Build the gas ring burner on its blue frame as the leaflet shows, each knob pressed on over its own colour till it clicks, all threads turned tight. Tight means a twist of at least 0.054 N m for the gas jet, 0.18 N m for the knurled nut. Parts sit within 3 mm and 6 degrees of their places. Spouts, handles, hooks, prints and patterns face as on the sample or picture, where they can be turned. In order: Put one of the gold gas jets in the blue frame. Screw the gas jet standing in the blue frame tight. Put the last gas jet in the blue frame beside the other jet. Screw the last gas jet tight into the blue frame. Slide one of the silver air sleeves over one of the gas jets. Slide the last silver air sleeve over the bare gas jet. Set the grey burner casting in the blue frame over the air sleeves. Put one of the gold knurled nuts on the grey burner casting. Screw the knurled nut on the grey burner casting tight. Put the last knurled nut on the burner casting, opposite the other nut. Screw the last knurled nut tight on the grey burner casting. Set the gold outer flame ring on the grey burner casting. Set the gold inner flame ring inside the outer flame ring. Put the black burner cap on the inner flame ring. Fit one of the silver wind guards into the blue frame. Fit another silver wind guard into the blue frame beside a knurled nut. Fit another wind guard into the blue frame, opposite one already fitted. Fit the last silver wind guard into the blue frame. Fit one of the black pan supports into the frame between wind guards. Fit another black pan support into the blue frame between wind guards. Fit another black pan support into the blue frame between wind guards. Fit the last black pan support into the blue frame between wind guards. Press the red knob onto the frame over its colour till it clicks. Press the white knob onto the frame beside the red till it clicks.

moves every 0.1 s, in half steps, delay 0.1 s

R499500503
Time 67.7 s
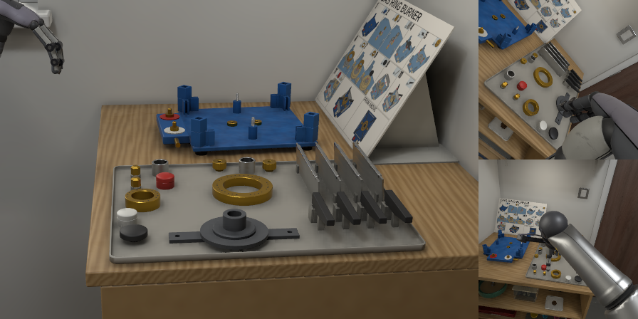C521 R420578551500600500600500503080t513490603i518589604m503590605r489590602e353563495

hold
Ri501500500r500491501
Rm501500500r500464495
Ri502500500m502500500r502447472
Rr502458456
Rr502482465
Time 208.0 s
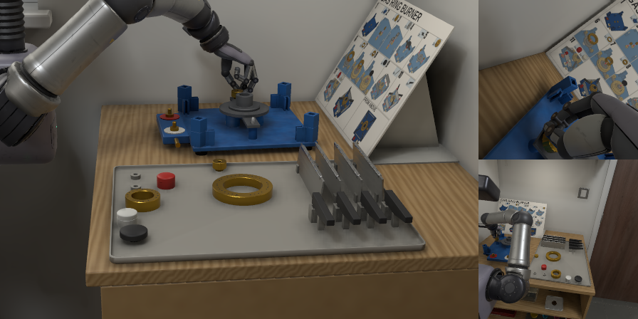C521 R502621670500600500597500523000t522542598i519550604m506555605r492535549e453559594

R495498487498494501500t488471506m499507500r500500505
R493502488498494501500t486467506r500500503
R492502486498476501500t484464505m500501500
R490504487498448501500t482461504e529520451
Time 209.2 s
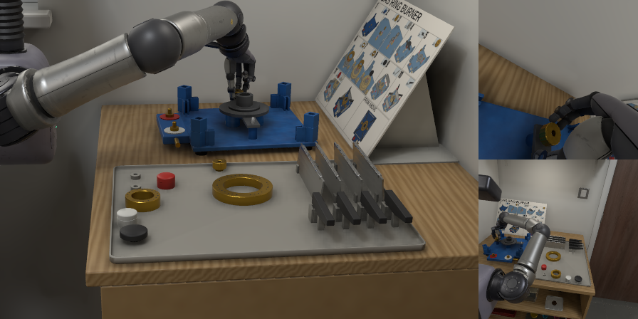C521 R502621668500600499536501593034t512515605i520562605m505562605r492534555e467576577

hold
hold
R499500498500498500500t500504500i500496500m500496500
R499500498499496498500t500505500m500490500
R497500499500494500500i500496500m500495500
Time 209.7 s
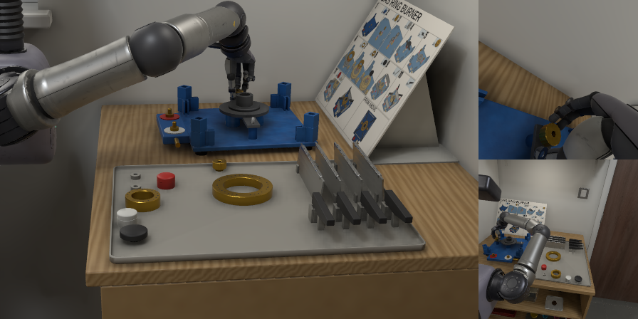C521 R502621668500600500533500594029t512518605i520560605m505560605r492534555e467577577

R498498501500494500500t500504500i500495500
R498498501500494500500t500504500m500501500
R498498501500494500500t500504500i499500500
R497498499500494500500t501509497i499495498m500495498
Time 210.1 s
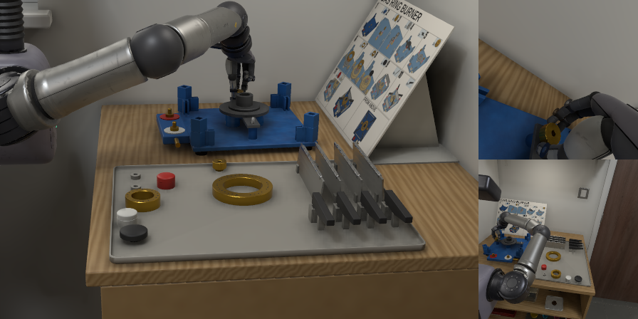C521 R502621668500600500530500596021t513523605i521557606m505558605r492534555e468578577

R498500501500498500500t503527489i498485495m500485494r500500498
R498498501500516500500t506540476i497476490m499478489
R498498501499538498500t504534481i497479492m499481491r500500497e487472499
R496498502499560498500t503530485i496484494m498484493
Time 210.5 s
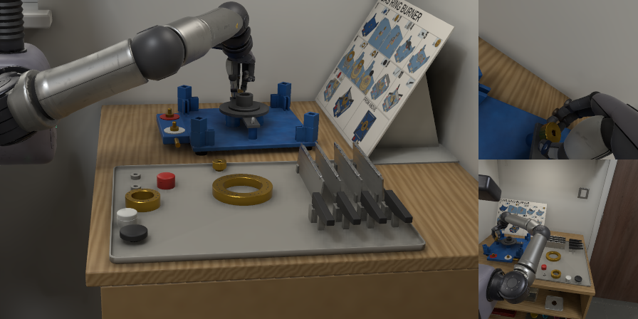C521 R502621668500600500532500595016t513526604i523554605m507556605r492534554e467577577

R494498502499572498500t504531484i494484494m498483492r500500498
R498498501500580500500t507527488i496486495m499485494r500500498
R500498500502582499500t510527488m499484493r500500498
R502498499502584499500t513527488r500500498e455444552
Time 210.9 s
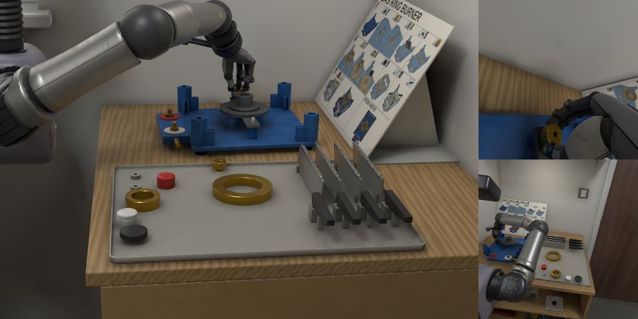C521 R501621668500600499562501578016t506526603i521554605m506557605r492534551e463569579

R501498497500584500500t515525489i497489496m499485493r500500498
R497498499500578500500t516522491i497490496m499487494r500501498
R496498502500570500500t517520493i497490497m499489496
R494498502500548500500t518518493m499491496r500501499
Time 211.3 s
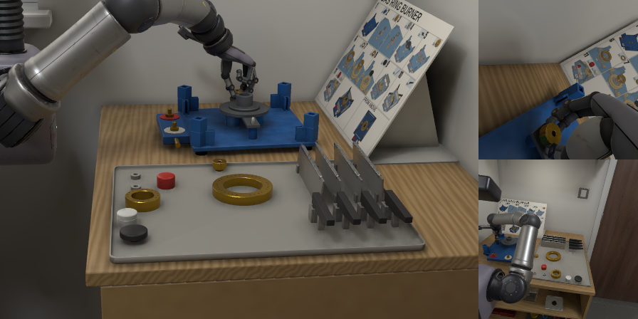C521 R502621667500600500593500537013t505528602i521555605m505553604r492534548e454559590

Ri496487496m499494498r500501499
Rt517516494m500495499
Rm500499500r500501499
R494498511500500500500
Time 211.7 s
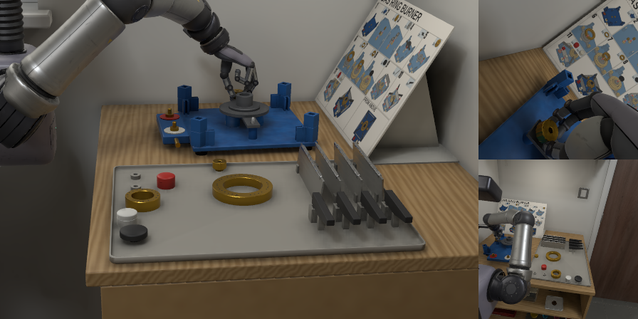C521 R502621667500600500598500522012t508528603i520556605m505549603r492535547e453558593

hold
R494498511
R494498511500498500500t508508498i499493498
R494498511501494502500t500501500i500499500m500499500
R494498511501476502500t500499500i500502500m500502500e517510478
